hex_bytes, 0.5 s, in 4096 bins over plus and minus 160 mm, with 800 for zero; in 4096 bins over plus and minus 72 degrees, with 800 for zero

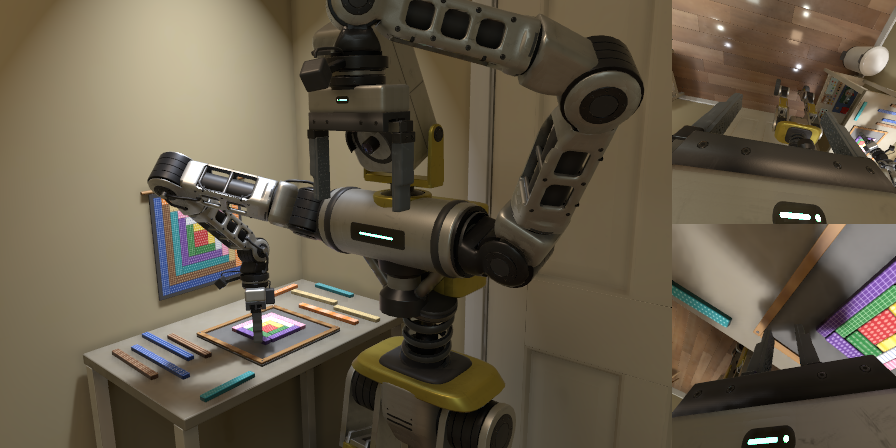R -205 576 1322, 2 99 -17, -12 17 98, 30. L 23 118 660, 0 100 0, -72 0 69, 110. Base. Camera 628, -1 22 97, 100 3 0

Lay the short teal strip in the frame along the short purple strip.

AE422897C7A477642DBB0800800800800800800000800800800
